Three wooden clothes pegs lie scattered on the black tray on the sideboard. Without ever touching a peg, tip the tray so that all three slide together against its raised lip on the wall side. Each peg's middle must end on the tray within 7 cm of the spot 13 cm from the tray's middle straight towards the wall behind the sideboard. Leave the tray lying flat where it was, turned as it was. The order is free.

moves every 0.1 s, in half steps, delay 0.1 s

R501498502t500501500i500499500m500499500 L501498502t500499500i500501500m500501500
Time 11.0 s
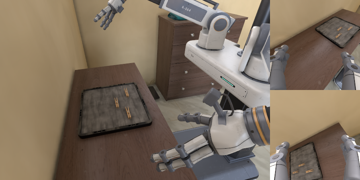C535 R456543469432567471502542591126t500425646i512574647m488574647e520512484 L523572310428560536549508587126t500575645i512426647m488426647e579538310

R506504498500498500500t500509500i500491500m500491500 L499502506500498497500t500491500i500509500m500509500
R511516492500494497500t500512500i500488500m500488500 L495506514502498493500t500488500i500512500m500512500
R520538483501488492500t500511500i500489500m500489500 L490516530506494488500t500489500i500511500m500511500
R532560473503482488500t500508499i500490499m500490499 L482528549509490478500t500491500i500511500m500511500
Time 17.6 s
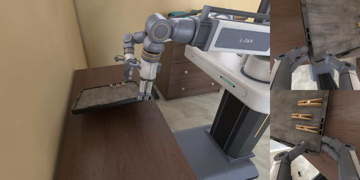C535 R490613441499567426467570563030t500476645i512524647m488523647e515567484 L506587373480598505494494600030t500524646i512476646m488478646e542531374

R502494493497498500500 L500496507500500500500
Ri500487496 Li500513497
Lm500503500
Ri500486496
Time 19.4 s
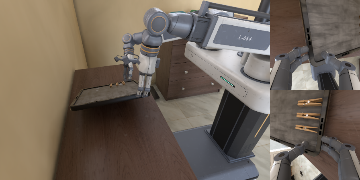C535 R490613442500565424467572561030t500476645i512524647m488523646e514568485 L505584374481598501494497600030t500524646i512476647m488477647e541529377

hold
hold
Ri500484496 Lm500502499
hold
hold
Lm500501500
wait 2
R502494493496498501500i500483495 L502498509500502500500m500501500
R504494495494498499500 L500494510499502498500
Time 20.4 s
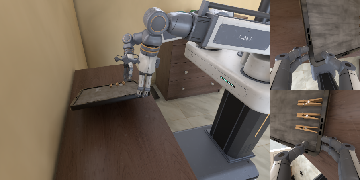C535 R490613442500564423467573561030t500476645i512524647m488523646e514568485 L505583374481598501494498600030t500524646i512477647m488478646e541529377

R504494495494498499500 L498490511499502498500
R502494493494498499500 L498490511499502498500
R502494493494500499500 L498492511
L498494511500502500500m500500501
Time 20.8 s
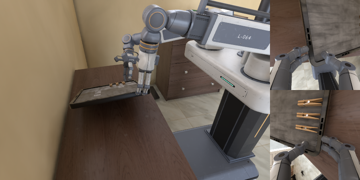C535 R490613442501562422468574559030t500476645i512524647m488523646e514569486 L505582375482598499494500600030t500524646i512477647m488478646e540527378

R504494495496498501500 L500496510
L502498509500502500500
Ri500482495 Lm500501500
R504494492
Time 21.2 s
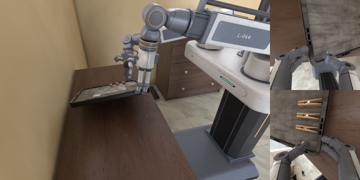C535 R490612442500561421468575558030t500476645i512524647m488523646e513569487 L505581375482598498494501600030t500524646i512477647m488477647e540527380

Lm500501499
R503494490501498502500 L501506502506500501500
R503492490506498501500 L503514498508500501500i500516495
R504490489511498502500 L504528489514502502500
R505486486517498502500i500483494 L505540484521502501500
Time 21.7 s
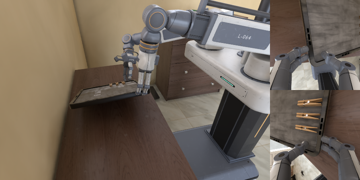C535 R490612442500564424468573561030t500476645i512523647m488523646e514567485 L505583374482598501494498600030t500524646i512477646m488477647e541529376

R505486484522498503500 L506554478527500502500
R504486482527496502500 L506562478531500504500
R504486479530496503500m500500501 L507570480535500503500
R506484478532496503500 L507574482535500503500
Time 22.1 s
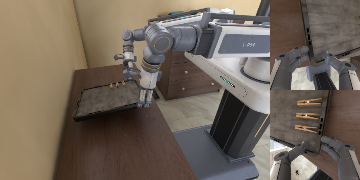C535 R490611441500578437466559573029t500476645i512523646m488522646e515559476 L506595369480596520493478597030t500524646i512477646m488477647e543541362

R506478478531496504500i500483495 L505566486534500505500
R503470480527498502500i500483495 L504548492531500504500
R501460482520498500500 L500518497524500499500m500502500
R498452484514496495500m500499499 L498488501518502494500
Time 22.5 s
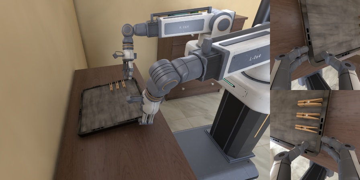C535 R490607438499589455465542584030t500476645i512523646m488523647e516552468 L507607365477589539493458591030t500524646i512476646m488477646e544551352

R495450484510498490500 L496472501514502492500
R494450482509498488500 L493470500513500490500
R494452482506498488500 L491470502512502489500
R492454483506498488500 L491468502512502489500
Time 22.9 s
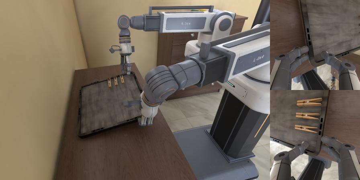C535 R488597437504593464467535587030t500476645i512523646m488523647e511542462 L506604364482586548490450586030t500524646i512477646m488477647e540550346

R489440478510498487500 L489462498513502488500i500517496
R484426472514498485500 L486458495518502487500
R498472484504498495500i500484496 L497484502508502497500
R518540504489498508500 L509522516493502510500
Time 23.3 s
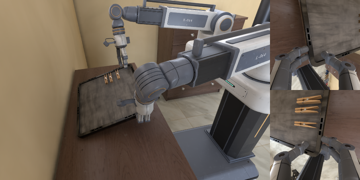C535 R485585434513595472470530590030t500476645i512523646m488523647e502531455 L504596362491583556485444581030t500524646i512477646m488477647e532546340

R522562513483498510500m500498499 L513526523487502512500
R514546509484498505500 L505510519489502506500
R506522501489500498500 L498498514494502499500
R502506496494500495500 L497492510498502497500
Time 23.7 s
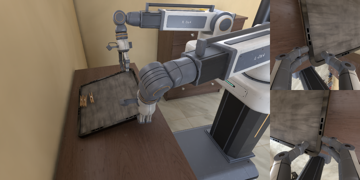C535 R488595437508593464468537587030t500476645i512524647m488523646e507540462 L505601363487586549488450586030t500524646i512477647m488477647e536547345

R502496493i500483495 L499492508
R502494493m500498500 L499494508502502499500
R505500494 L502498509501502502500
R508510494495498504500 L503504510498502504500i500516495
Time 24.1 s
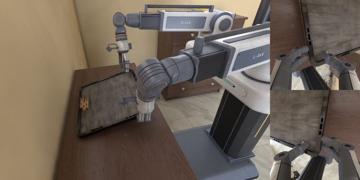C535 R487595437510592463469538587030t500476645i512523647m488523646e506541462 L505600363489587548487451586030t500524646i512477647m488477647e535547346

R512526499492498509500 L507516512496502508500m500501499
R516540501490498513500i500482495 L509528516494502512500
R517550500488500514500 L511536514492502516500
R516554498489500516500 L511540514492502519500
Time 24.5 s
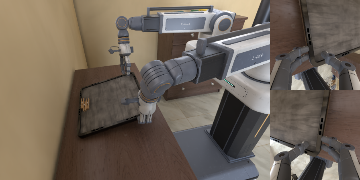C535 R489602438503591459466540585030t500476645i512523647m488523647e513548466 L506605364483588543490455589030t500524646i512477646m488477646e541551349

R513548498489498516500 L510538513493502518500i500515496m500501500
R512542496491498514500 L507534512494502515500
R508530494494498512500 L506524511497502512500
R507516492496498508500 L503516510499502508500
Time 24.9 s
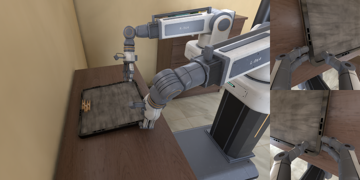C535 R490613439494588454462541583030t500476645i512523647m488523647e520557468 L508613365473588538496460591030t500524646i512477647m488477646e548557353

R507506492 L502508509
hold
hold
R500498500t500497501i500485496m500501500 L501498502t500502500i500513496m500499501
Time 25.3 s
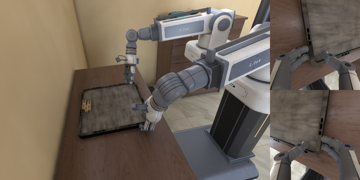C535 R491615439491588453461540583030t500476645i512523647m488523647e521558469 L508615365470588537496460592030t500524646i512477647m488477646e549558353

R500496507t500489500i500495497m500511499 L504496495t500511500i500504498m500489501
R500488510t500481500i500507499m500520500 L506490491t500519500i500491499m500480500
R500478513498500501500i500514500m500518500 L508480487i500485500
R499462516i500519501 L508464484i500482501
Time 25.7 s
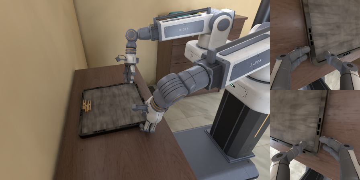C535 R491614440492588452461541582041t500467646i512520645m488531646e520557470 L508614364471588538497460591041t500533646i512479645m488470647e549557352

R502450516i500516501 L509450488i500486501
R504442515i500511501 L510440490i500490501m500499500
R505438514 L510438490
R503440510 L508442491
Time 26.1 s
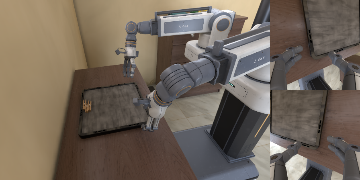C535 R491603444491587452461541582067t500457645i512540646m488542647e521547473 L510603361470588538497460591067t500543646i512460647m488458646e551547349

R503448508 L508450494
R504462505i500501500 L505462496
R504474505 L503474498
L502486499
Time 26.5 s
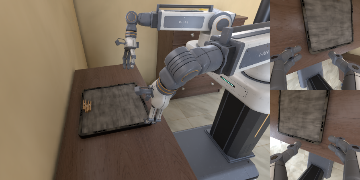C535 R491593445491587452461541582068t500457645i512541647m488542646e522541474 L512593359471588538497460591068t500543646i512458647m488458647e552541349

hold
hold
hold
hold
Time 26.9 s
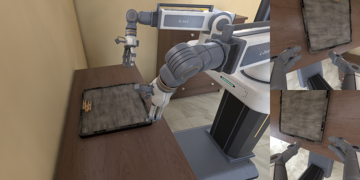C535 R491592446491587452461541582068t500457645i512542647m488542646e522541474 L512592359471588538497459591068t500543646i512458647m488458647e552540349

hold
hold
hold
hold
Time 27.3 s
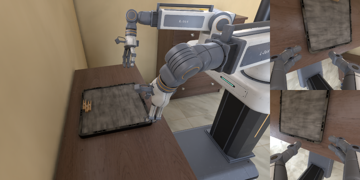C535 R491592445491587452461541582068t500457645i512542647m488542646e522541474 L512592359471588538497459591068t500543646i512458647m488458647e552541349

hold
hold
hold
hold
